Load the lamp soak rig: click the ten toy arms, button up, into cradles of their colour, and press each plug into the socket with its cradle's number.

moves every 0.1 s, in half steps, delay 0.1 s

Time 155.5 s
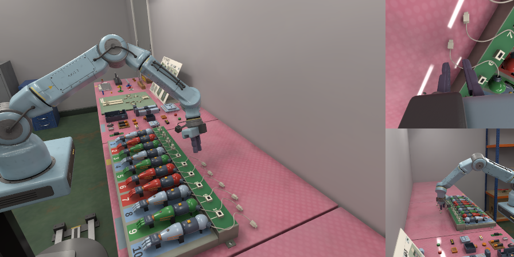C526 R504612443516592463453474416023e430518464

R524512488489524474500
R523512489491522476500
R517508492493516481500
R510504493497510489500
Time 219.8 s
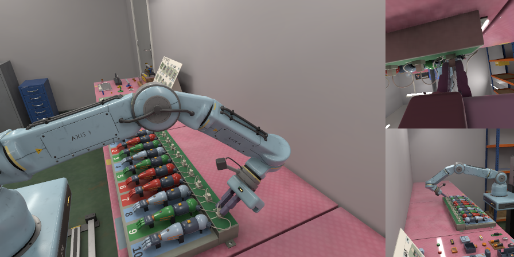C526 R515609363431565469541501409010e479536369

R496516496501500501500
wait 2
R499508499
R500500500
R500498500
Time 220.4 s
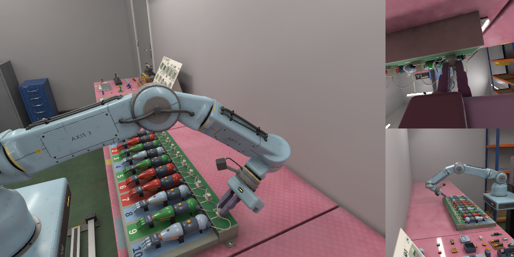C526 R515609363430565470541501409010e480537369

hold
hold
R500498500500500500512
hold
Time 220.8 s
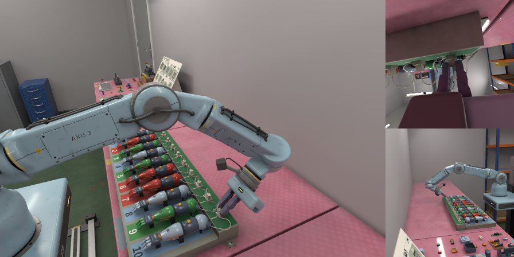C526 R515609363430565470541501409011e479536369

hold
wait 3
R500500503
R501498507
R505494509503500494500
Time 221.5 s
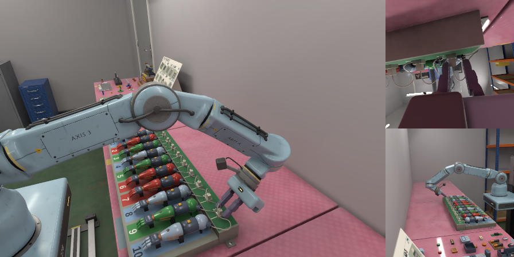C526 R515609364430565470541501409023e479536370

R510490507506500486500
R517480506509500478500
R522470509512500475508
R521444510512500475500
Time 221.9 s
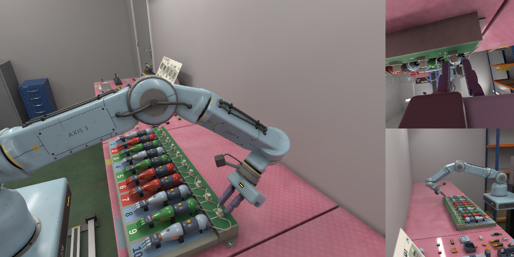C526 R518605365439575473541501409023e477528368

R520420509510500479533
R521408510511500476500
R525416512512500475535
R521432510510500479500
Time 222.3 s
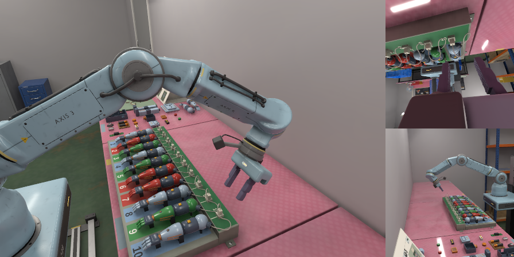C526 R522591367452585479541501409049e472516367

R515456507507500485500
R507480504
R501494501
hold
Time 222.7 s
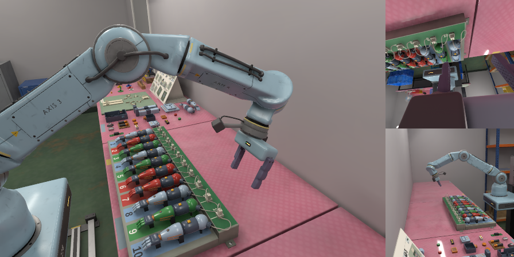C526 R525580369462591484541501409072e468509365

hold
hold
hold
hold
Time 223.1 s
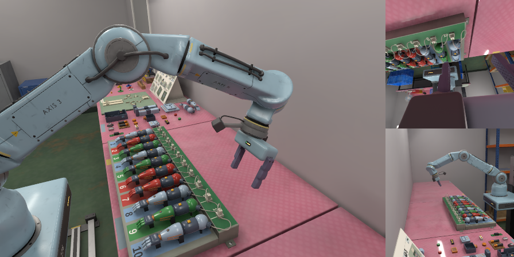C526 R525580369462591484541501409072e468509365

hold
hold
hold
hold
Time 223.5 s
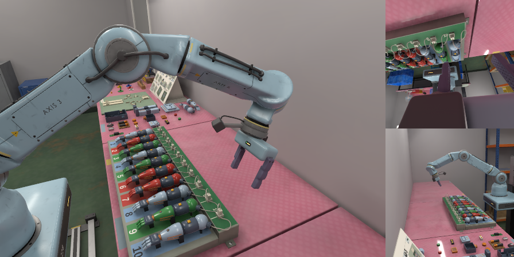C526 R525580369462591484541501409072e468509365

done
